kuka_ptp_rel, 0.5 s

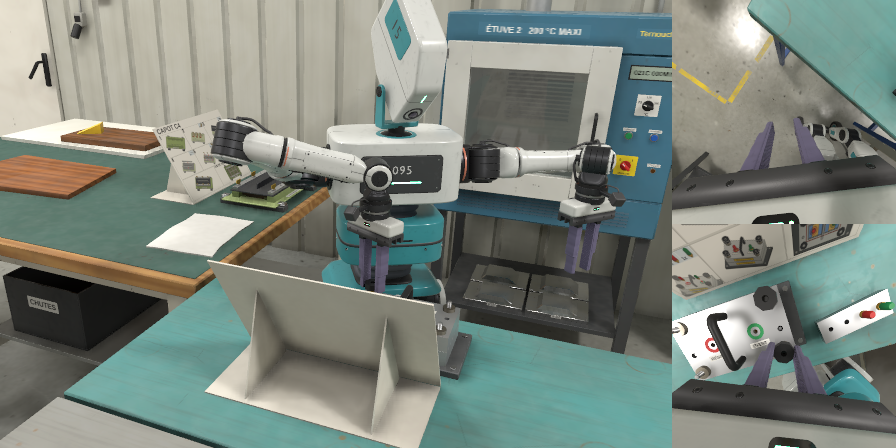R joints 119 32 -107 127 -71 75 -35, 317 -98 1011, 0 0 -100, -83 -56 0, 34. L joints 104 92 -88 126 -81 103 -128, 309 399 1028, 0 0 -100, 28 -96 0, 36. Torso joints 387. Base. Camera 1473 -348 1622, -92 13 -37, 14 99 1

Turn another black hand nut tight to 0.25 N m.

R: PTP_REL {A1 7.29, A2 -2.73, A3 -7.00, A4 0.13, A5 3.77, A6 -6.10, A7 59.61}
R: GRIP(22.4)
L: PTP_REL {A1 0.08, A2 -0.04, A3 0.08, A4 -0.07, A5 0.10, A6 0.13, A7 -0.01}
SET_torso({t1 -0.9})
